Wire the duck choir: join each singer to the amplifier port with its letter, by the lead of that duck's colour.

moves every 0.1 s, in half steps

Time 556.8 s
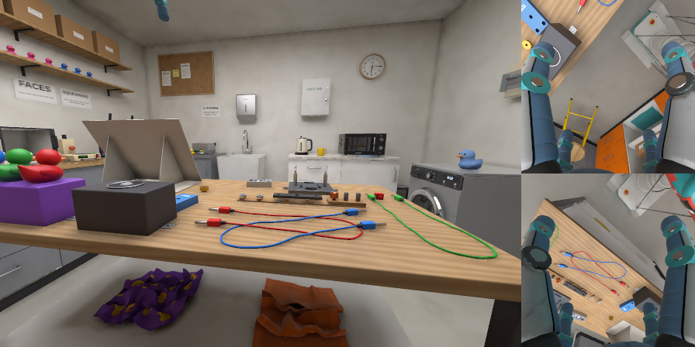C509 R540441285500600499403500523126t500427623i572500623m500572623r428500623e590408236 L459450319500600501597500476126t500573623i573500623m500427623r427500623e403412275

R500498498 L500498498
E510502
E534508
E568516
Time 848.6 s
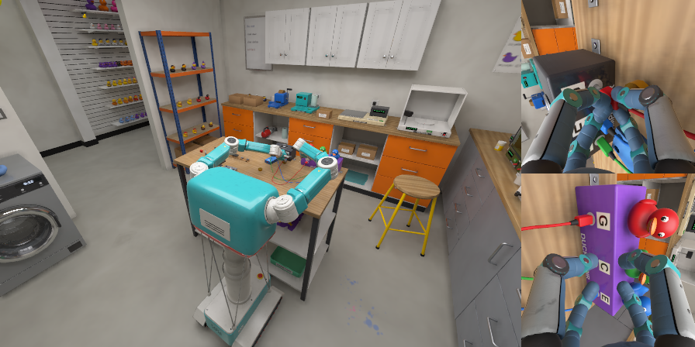C532 R578674587543563565584445499033t500477623i523500623m500523623r476500623e580640483 L544694619546559566534557425004t500514622i506500617m500497616r483500623e448651578

L511498519t497481488r539491465
L512498518t497481488r539491465
L513498520t497481488i474500478r540491464
L516498523t497480488r540491464
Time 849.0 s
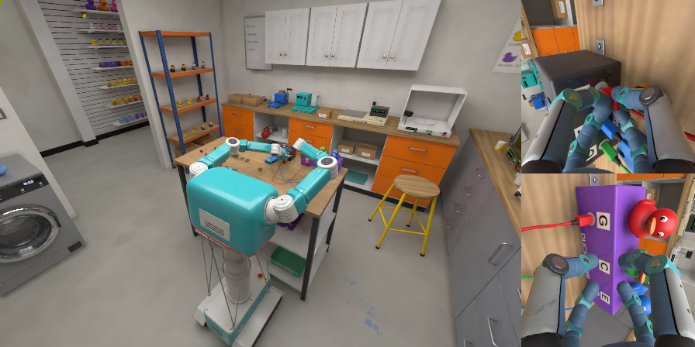C532 R578673586543563565583445499033t500477623i523500623m500523623r476500623e580640483 L546694622545560566534557425003t500514622i506500617m500497616r483500623e450652577

L515498522t500473480m500523479r539500467
hold
L508498512
hold
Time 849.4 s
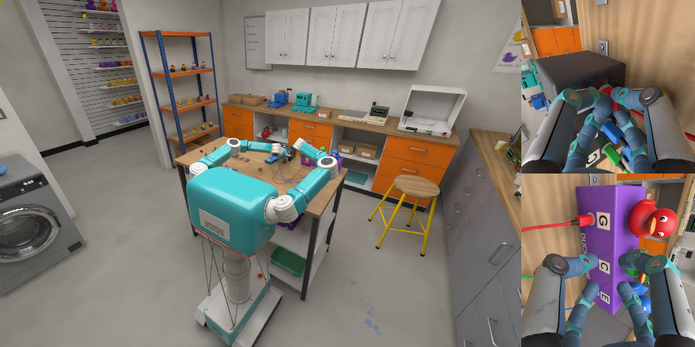C532 R578673586543563565583445499033t500477623i523500623m500523623r476500623e580640483 L547694623545560566534557425003t500513622i506500617m500497616r483500623e452652576

Lt500473479i473500476m500524478r540500465
Lr541500465
L504498507m500524477r541500464
L502498503i472500475
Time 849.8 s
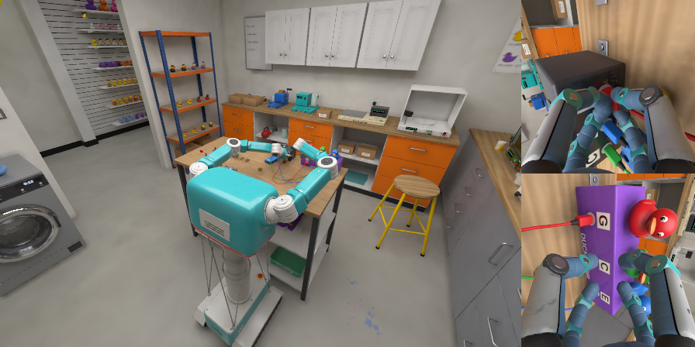C532 R578674586543563565583445499033t500477623i523500623m500523623r476500623e580640483 L546694623545560566534557425003t500513622i506500617m500497616r483500623e451652576

L500498500
L499498498
L499498498
hold
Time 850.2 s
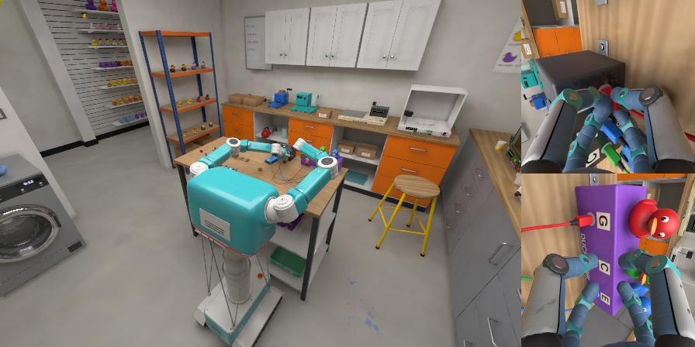C532 R578674587543563565584445499033t500477623i523500623m500523623r476500623e580640483 L546694623546559566534557425003t500513622i506500617m500497616r483500623e451652576

hold
Rt500497500i503500500m500504500r497500500 Lt500481487i480500485m500517486r531500479
Lt500495497i495500497m500505497r508500496
Rt500497500i503500500m500503500 Lt500501500i501500500m500499500r499500500
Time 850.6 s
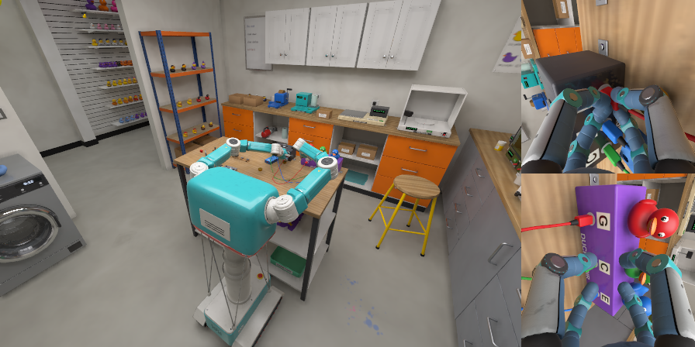C532 R578674587543563565584445499038t500475623i525500623m500525623r475500623e580640483 L546694623546559566534557425003t500513622i506500617m500496617r482500623e451652576

Lt500502500i502500500m500498500r498500500
Lt500503500i502500500m500496500r498500500
Lt500505500i504500500m500492501r496500499
Lt500509501i510500503m500487504r494500500
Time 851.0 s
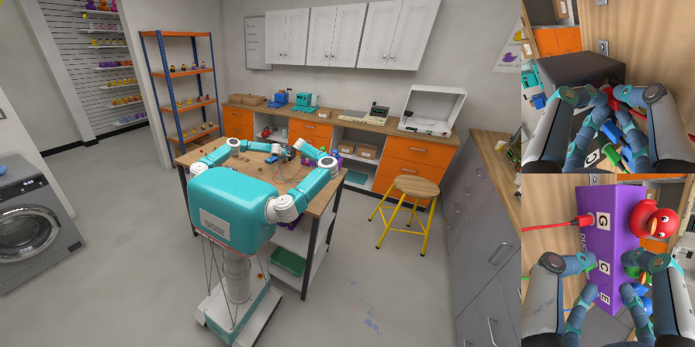C532 R578674587543563565584445499040t500473623i527500623m500527623r474500623e580640483 L546694623546559566534557425011t500517622i510500618m500492617r479500623e451652576

Lt500510501i511500504m500486505r494500500
Lt500505501i511500504m500488505r497500500
Lm500492503r500500499
R499496491501500504500 L497494495i505500501r501500500
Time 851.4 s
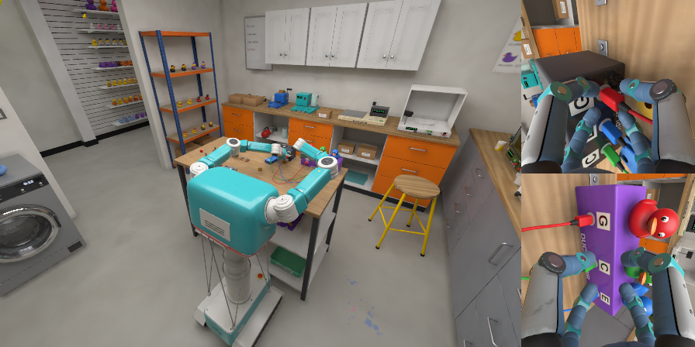C532 R578674587543563565584445499040t500473623i527500623m500527623r473500623e580640483 L546694623546559566534557425033t500525623i522500622m500478622r475500623e451652576

R496494473501500516500 L491486487m500497501
R496490455502498528500 L487476480
R497488442500498536500 L486466476
R495488436501498540500 L482456474
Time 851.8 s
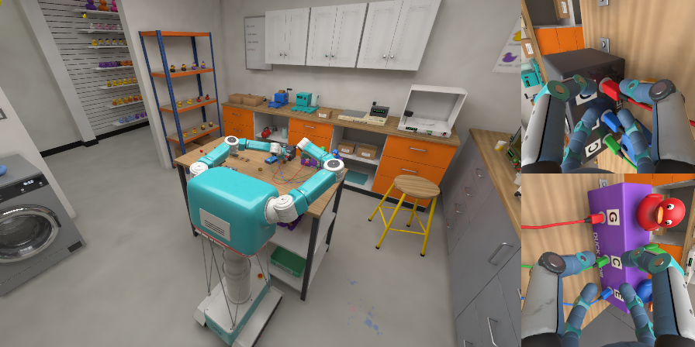C532 R577673578530570565592461499040t500473623i527500623m500527623r473500623e586640475 L544691620546559566534557425036t500525623i525500623m500476623r475500623e448649578

R493486432502496542500e541498429 L478434467
R493488430500496543500e539504425 L468418459496500498500e466442504
R495486428501498545500 L454422457487500495500
R495488428501498545500 L439442459473502489500
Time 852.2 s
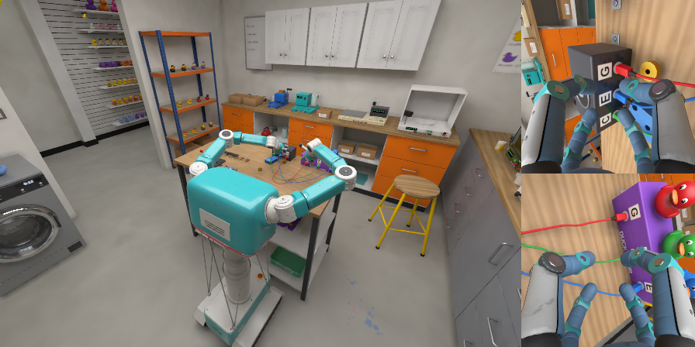C532 R576671564505575566600493501040t500473623i527500623m500527623r473500623e595641459 L537676611547561564535553423036t500525623i525500623m500476623r475500623e439638579

R494488431501496545500 L426464463457504483500
R494490431500496543500 L416476465447504478500
R493490430500498543500 L412482463443506476500
R493490430501498545500 L410486464443506476500
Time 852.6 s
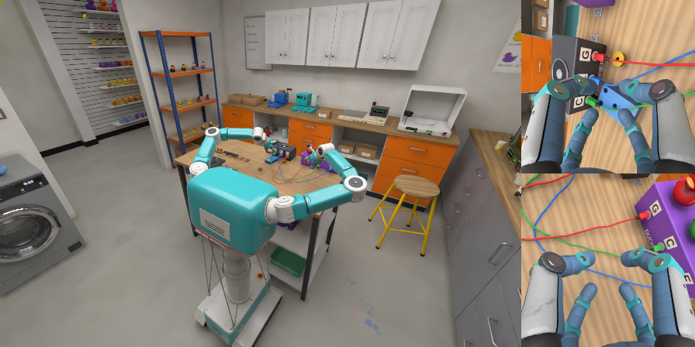C532 R574669549479571567597526503040t500473623i527500623m500527623r473500623e600645443 L520670603558572538538517409036t500525623i525500623m500476623r475500623e416637584

R493490430501496545500 L410488464443506476500
R495490428501496545500 L409488462440506475500
R493490430500496543500 L409486462440506475500
R493490430500496543500 L409488462443504476500
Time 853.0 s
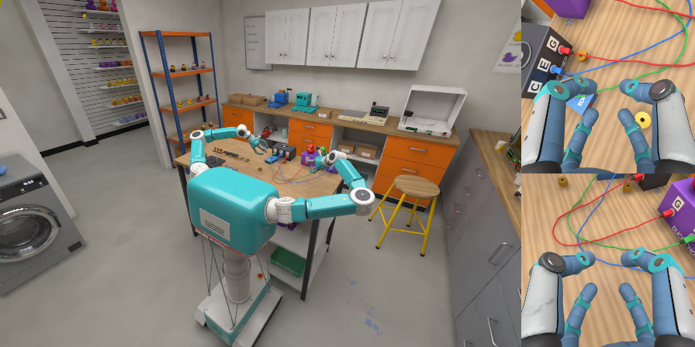C532 R573666534456560567583556505040t500473623i527500623m500527623r473500623e601649427 L501668595572569504533471410036t500525623i525500623m500476623r475500623e391643584

R492492428501496545500 L411488461443504476500
R492492431501496545500 L411488461441506477500
R492490431500496543500 L411488461443506476500
R491492434499496542500e481492436 L412488463443506476500
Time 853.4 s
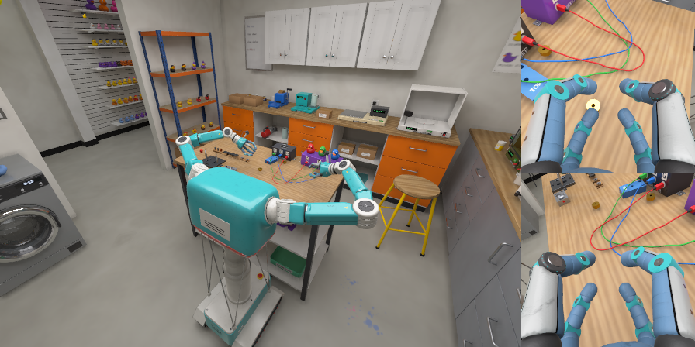C532 R571664519438541566560580507040t500473623i527500623m500527623r473500623e599651411 L482665586582552476522432430036t500525623i525500623m500476623r475500623e370649576

R492492438500498539500e478484442 L414488462443506476500
R493492447500498536500e479482454 L420488465448506477500
R494492456501498530500 L437490471458504480500
R495494467500498522500 L458490480469504487500
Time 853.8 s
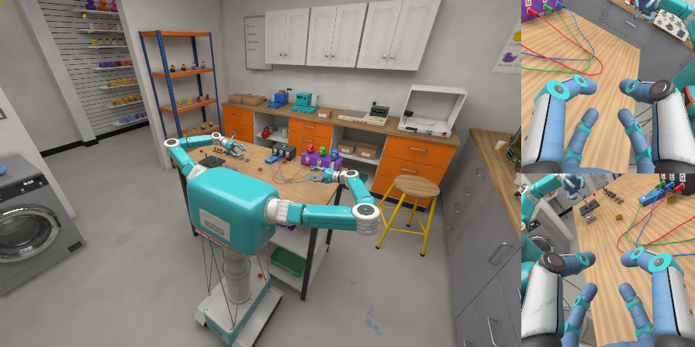C532 R569663507428523566537592508040t500473623i527500623m500527623r473500623e594647400 L465663579587526458507409459036t500525623i525500623m500476623r475500623e356648565

R496496483500498510500 L479492490484502494500
R499498496
hold
hold
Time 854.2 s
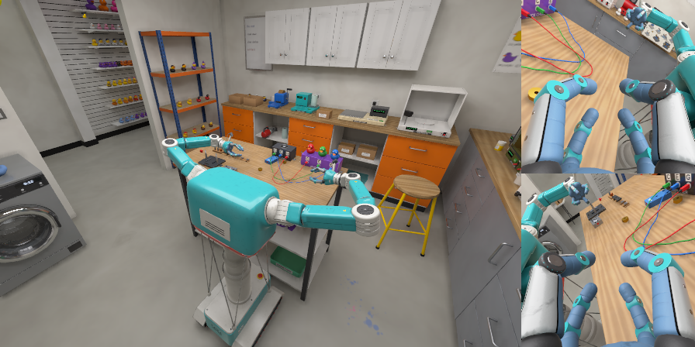C532 R569662505427520565533594508040t500473623i527500623m500527623r473500623e593646399 L463662578587520456505406466036t500525623i525500623m500476623r475500623e354647563

R499496498 L499496498
R499484498e502498499 L499486498e500492500
R499468498e503492498 L499468498e498486501
R499454498e503488498 L499454498e498484504
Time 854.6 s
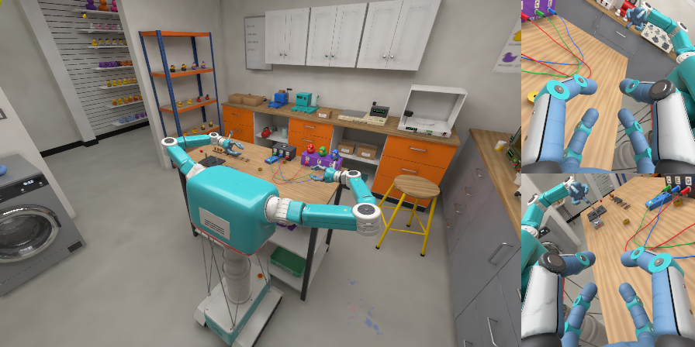C532 R569658505427520565533594508040t500473623i527500623m500527623r473500623e594645399 L462658578587520456505406466036t500525623i525500623m500476623r475500623e354645563

R497448499e504488499 L499450498e498486504
R497454499e504488499 L499454498e498486504
R500458500e504486499 L500458500e498484504
R500458500e506486501 L500460500e501484504
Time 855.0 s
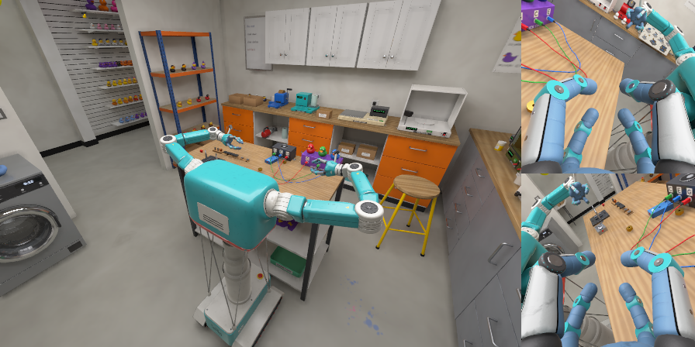C532 R569648505427520565533594508040t500473623i527500623m500527623r473500623e595642399 L462648578587520456505406466036t500525623i525500623m500476623r475500623e354641564

R500456500e504490502 L500456500e499490506
R500456500e505498504 L500456500e502496506
R500466500e505508504 L500466500e502504506
R500482500501500502500e503520505 L502482499e503516508
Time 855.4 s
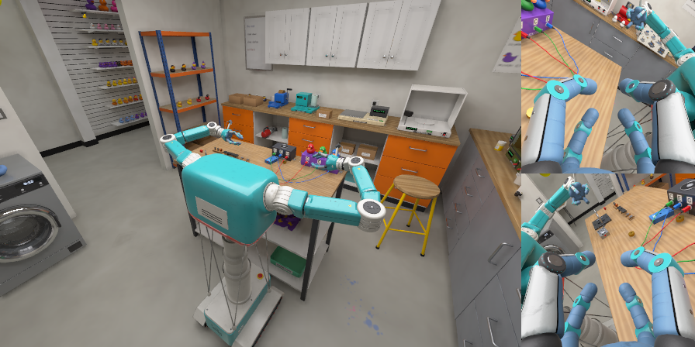C532 R569640505427520565533594508040t500473623i527500623m500527623r473500623e596641400 L463640578587520456505406466036t500525623i525500623m500476623r475500623e354640565

Re502520506 Le503520505
L499498498
hold
hold
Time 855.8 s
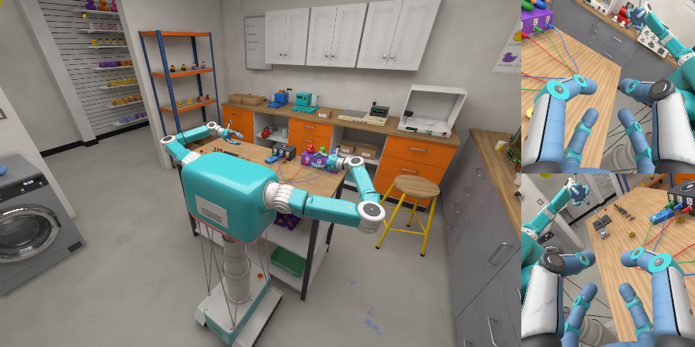C532 R569640505427519565533594509040t500473623i527500623m500527623r473500623e596644400 L463640578587520456505406466036t500525623i525500623m500476623r475500623e354643565

hold
B498500496
B492500487
B483500474
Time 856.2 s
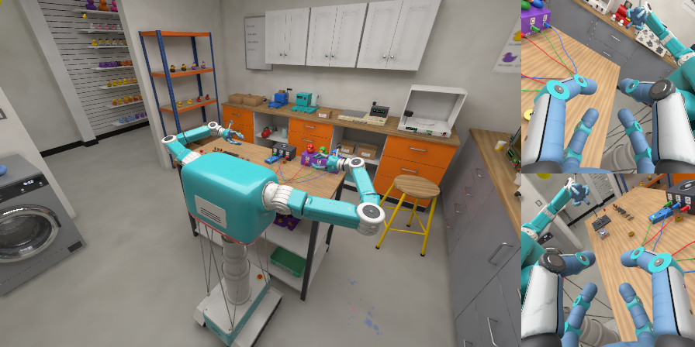C532 R569641501428519567533594508040t500473623i527500623m500527623r473500623e594644397 L464641577586520454504406466036t500525623i525500623m500476623r475500623e355643566

R496494491 L497494492 B475500462
B468499452
L502498499 B463499440
R502498499 B458499428
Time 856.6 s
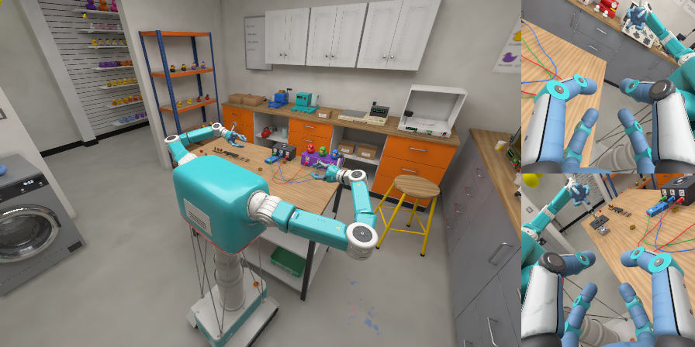C532 R563640475438519576533594503040t500473623i527500623m500527623r473500623e577644372 L469640564579520443499406466036t500525623i525500623m500476623r475500623e359643568

B454498418
L499496499 B452497411
R499498499 L500498500500502500500 B451497402
L503498500 B452497396
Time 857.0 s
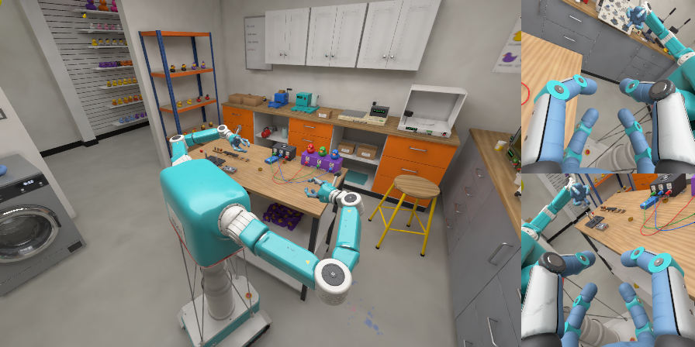C532 R550640440453519586533594497040t500473623i527500623m500527623r473500623e544644337 L474640545567520428493406467036t500525623i525500623m500476623r475500623e367643570

R498498499500502500500 B455496398
B459495405
B465494412
B472493421
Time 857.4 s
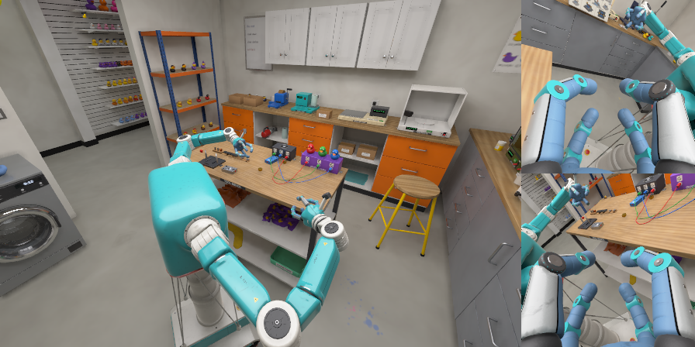C532 R533640411470519593533594491040t500473623i527500623m500527623r473500623e508643309 L478640527553520418487406468036t500525623i525500623m500476623r475500623e378643571

R503498504 B479492433
L501500503 B487492446
B495491461
R504500501 L501498503500498500500 B504491474
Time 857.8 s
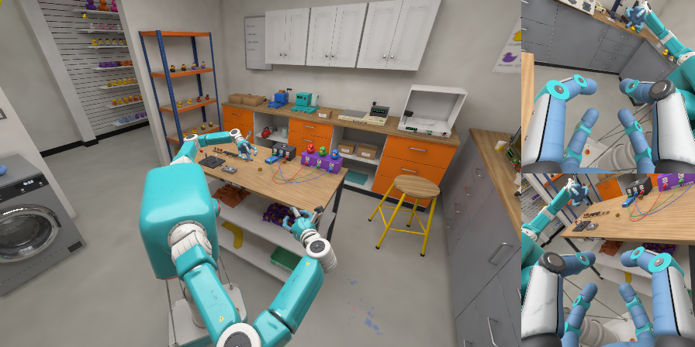C532 R527640397480519596531594488040t500473623i527500623m500527623r473500623e488643297 L484640519544520413483406470036t500525623i525500623m500476623r475500623e388643572

R503500503500498500500 B511490480
B518490482
R502498501 B525490485
L499500502 B532490481
